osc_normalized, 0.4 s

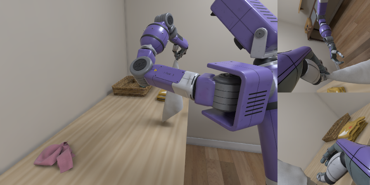R 550 -107 966, 9 99 -14, 100 -9 0, 27, tips 15 26 124, 21 68 126, 4 68 125, -13 68 121. L 539 57 1203, 55 -15 -82, 39 91 10, 0, tips 11 -44 123, 22 -47 125, 4 -51 126, -13 -47 122. Base. Camera -318 634 1333, 88 -36 -30, -38 -92 -3

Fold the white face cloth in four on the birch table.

[0.000, 0.000, 0.000, 0.000, 0.000, 0.000, 0.43, 0.000, 0.000, 0.000, 0.000, 0.000, 0.000, 0.000, 0.000, 0.000, 0.000, 0.000, 0.000, 0.000, 0.000, 0.000, 0.000, 0.000, 0.000, 1.00, 0.000, 0.000, 0.000, 0.000, 0.000, 0.000, 0.000, 0.000, 0.000, 0.000, 0.000, 0.000, 0.000, 0.000, 0.000]
